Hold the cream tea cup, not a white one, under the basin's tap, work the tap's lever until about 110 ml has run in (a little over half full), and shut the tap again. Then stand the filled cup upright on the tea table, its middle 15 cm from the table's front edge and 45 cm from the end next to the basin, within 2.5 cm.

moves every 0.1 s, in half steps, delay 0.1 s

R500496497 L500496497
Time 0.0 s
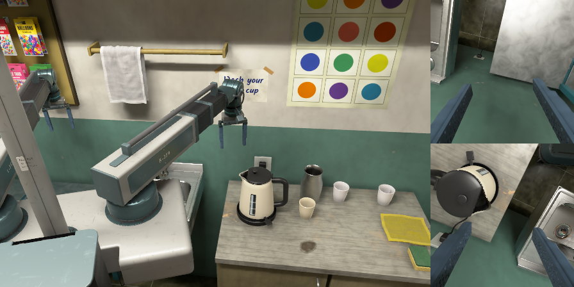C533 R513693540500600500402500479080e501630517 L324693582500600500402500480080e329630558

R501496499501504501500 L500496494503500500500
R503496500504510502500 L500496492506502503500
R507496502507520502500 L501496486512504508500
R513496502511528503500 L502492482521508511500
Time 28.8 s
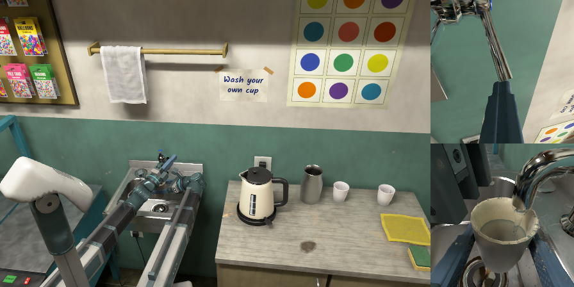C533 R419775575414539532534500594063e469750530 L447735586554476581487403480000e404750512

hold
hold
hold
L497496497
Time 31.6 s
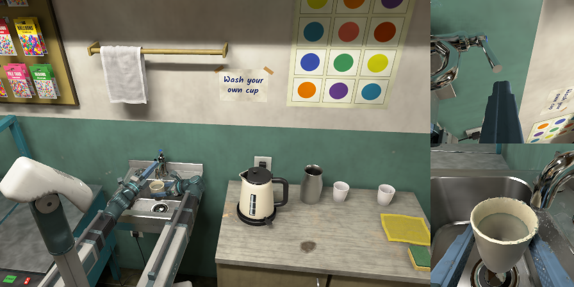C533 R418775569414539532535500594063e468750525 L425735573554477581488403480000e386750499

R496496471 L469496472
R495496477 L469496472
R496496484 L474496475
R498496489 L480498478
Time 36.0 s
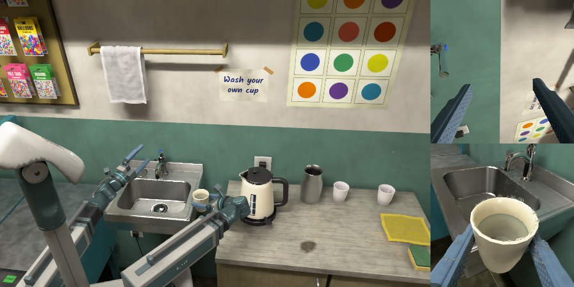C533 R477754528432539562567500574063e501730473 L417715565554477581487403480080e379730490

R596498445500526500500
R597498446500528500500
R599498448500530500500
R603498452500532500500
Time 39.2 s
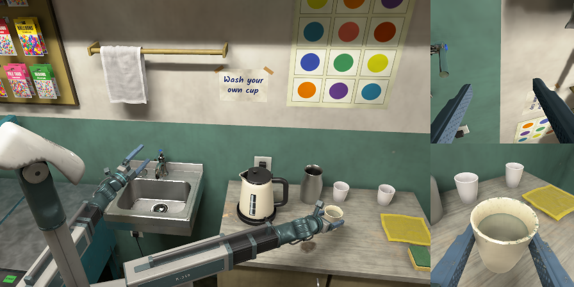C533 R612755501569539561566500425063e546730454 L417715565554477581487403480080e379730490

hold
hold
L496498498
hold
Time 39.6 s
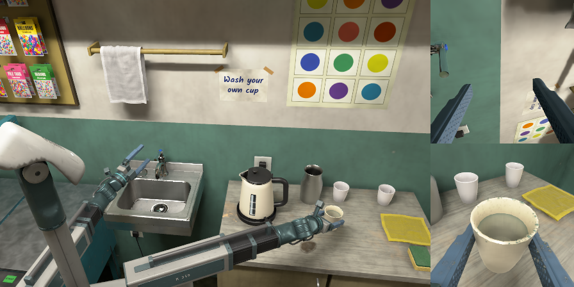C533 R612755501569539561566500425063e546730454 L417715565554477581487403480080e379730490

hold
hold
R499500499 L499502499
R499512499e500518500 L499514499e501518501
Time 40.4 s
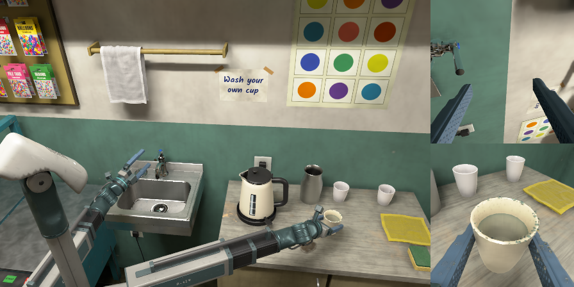C533 R612762501569540561566500425063e546735454 L417723565554477581488403481080e379735490

R499548499e503544500 L497550500e500544500
R499546499e500544500 L499546499e500544500
R497542500e500544500 L497542497e500544500
R499532499e497544497 L497534497e501544501
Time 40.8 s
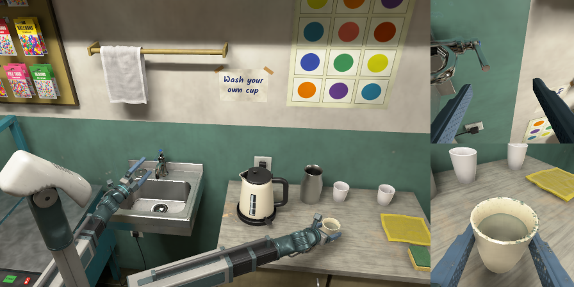C533 R612773501569541560566500425063e546746454 L417733565554478581488402482080e379746490

R499514499e499526499 Le501524501
Re499508499 L499502499
R499500499
hold
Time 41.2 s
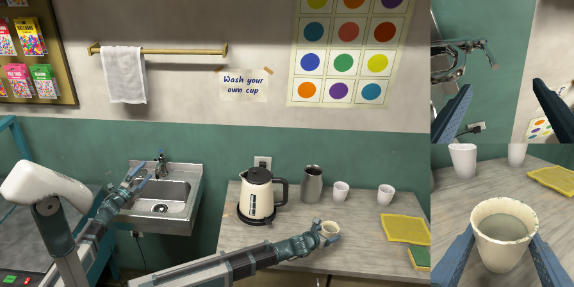C533 R612776501569539561566500425063e546751454 L417737565554477581487403480080e379751490

hold
R499496499500500500500
hold
hold
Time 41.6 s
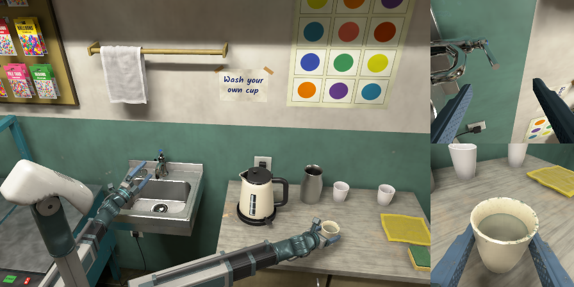C533 R612776501569539561566500425063e546751454 L417737565554477581487403480080e379751490

hold
hold
hold
hold
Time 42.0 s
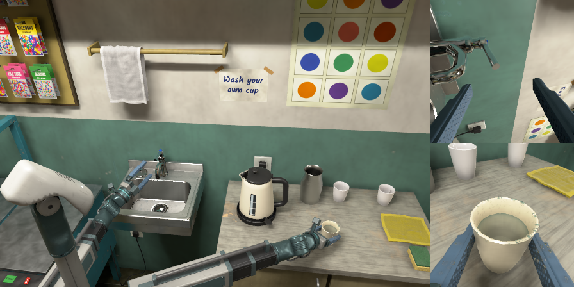C533 R612776501569539561566500425063e546751454 L417737565554477581487403480080e379751490

hold
R499496499500500500517
hold
hold
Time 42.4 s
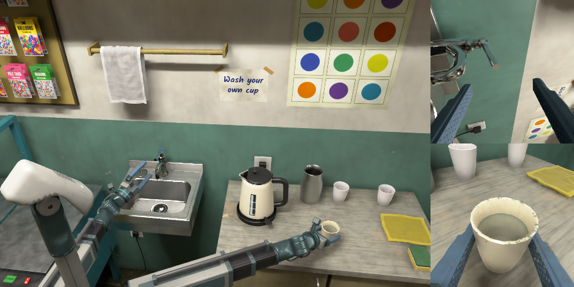C533 R612776501569539561566500425063e546751454 L417737565554477581487403480080e379751490

hold
hold
hold
hold
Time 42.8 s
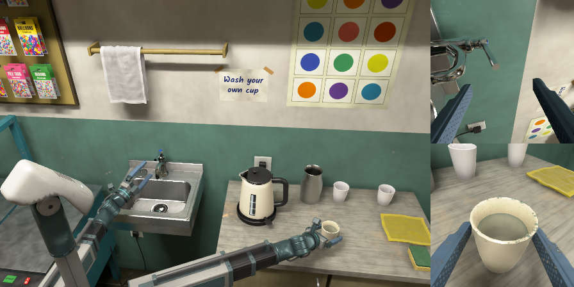C533 R612776501569539561566500425080e546751454 L417737565554477581487403480080e379751490

R494498497
R489498491
R481498482
R473498476
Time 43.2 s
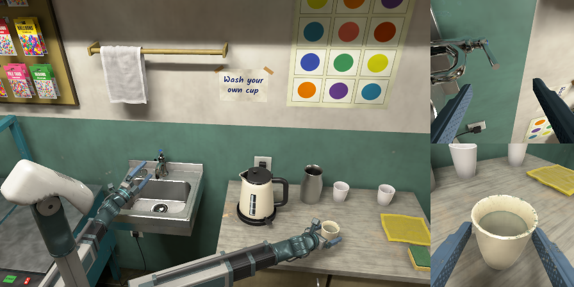C533 R611776500569539561566500425080e545751453 L417737565554477581487403480080e379751490

R465498470
R458496463
R452496460
R454498461
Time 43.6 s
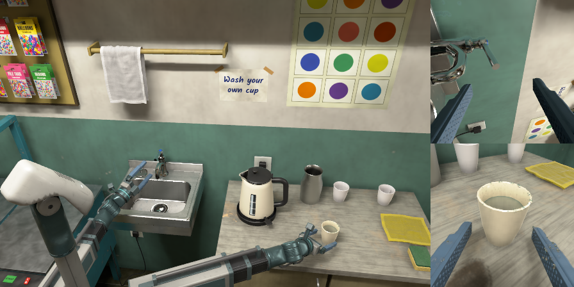C533 R603776493569539561566500425080e538751448 L417737565554477581487403480080e379751490

R460498466
R469498472500500500500
R477498481
R485498487
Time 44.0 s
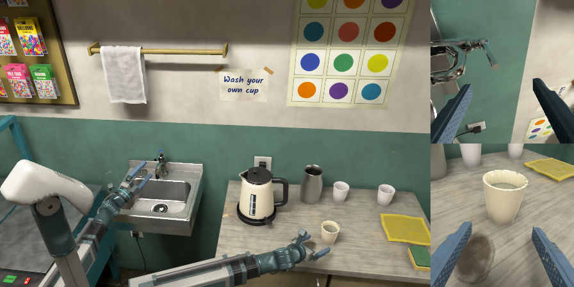C533 R596776487569539561566500425080e529751442 L417737565554477581487403480080e379751490

R492498494
hold
hold
hold
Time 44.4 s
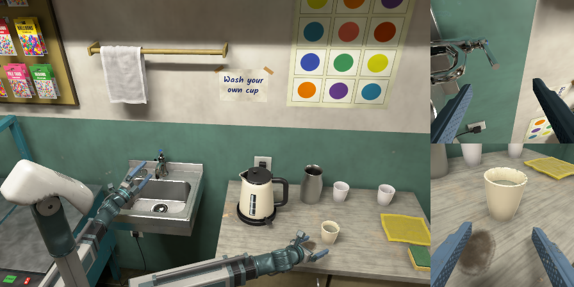C533 R594776486569539561566500425080e527751440 L417737565554477581487403480080e379751490

hold
hold
hold
hold
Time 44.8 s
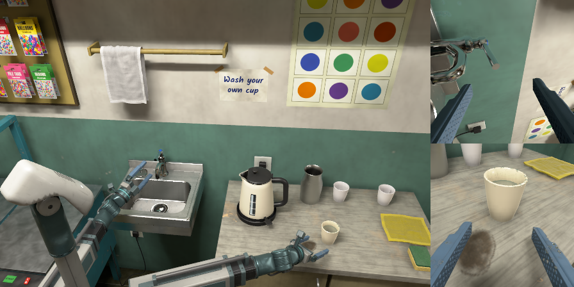C533 R594776486569539561566500425080e527751440 L417737565554477581487403480080e379751490

hold
hold
hold
hold
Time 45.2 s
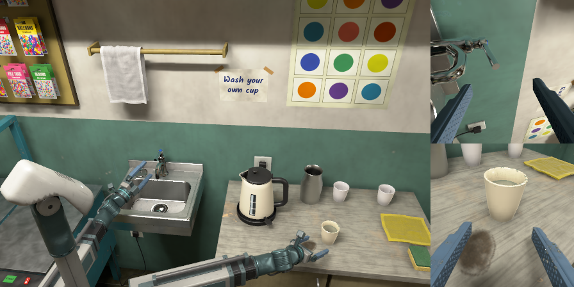C533 R594776486569539561566500425080e527751440 L417737565554477581487403480080e379751490

hold
hold
hold
hold
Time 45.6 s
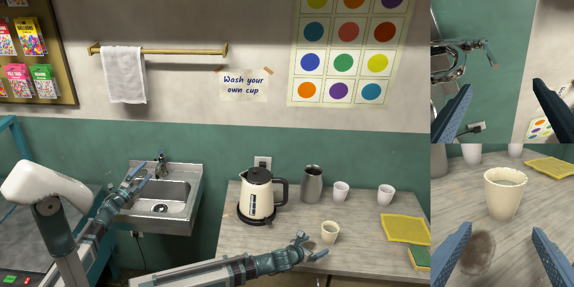C533 R594776486569539561566500425080e527751440 L417737565554477581487403480080e379751490

done
